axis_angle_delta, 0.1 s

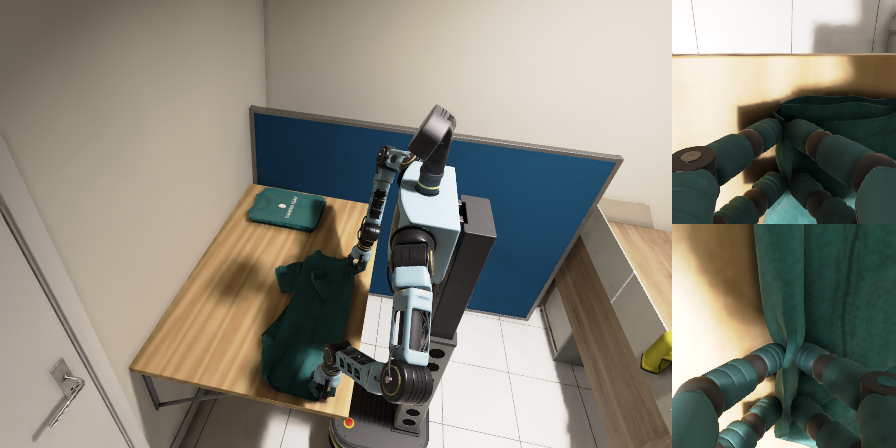R 230 -271 19, 18 0 -98, 98 0 18, 2, tips 18 -6 133, 19 13 133, -19 11 133, -19 -8 133. L 256 303 19, 18 0 -98, 98 0 18, 0, tips 18 8 132, 19 -8 133, -19 -6 132, -19 11 132. Base. Camera 179 992 1259, 9 -78 -62, -98 -18 8

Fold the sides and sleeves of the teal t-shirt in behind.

right position: 0.2 0.0 0.0; rotation: -0.21 -0.98 0.00 1.1; gripper: 0.0; thumb: 0.0 0.6 -0.3; index: 0.0 -0.8 -0.3; middle: 0.0 -0.7 -0.3; ring: 0.0 0.8 -0.3
left position: 0.3 0.0 0.0; rotation: -0.21 -0.98 0.00 1.1; gripper: 0.0; thumb: 0.0 -0.3 -0.1; index: 0.0 0.4 -0.2; middle: 0.0 0.6 -0.1; ring: 0.0 -0.7 -0.1
base: 0.0 0.0 0.0
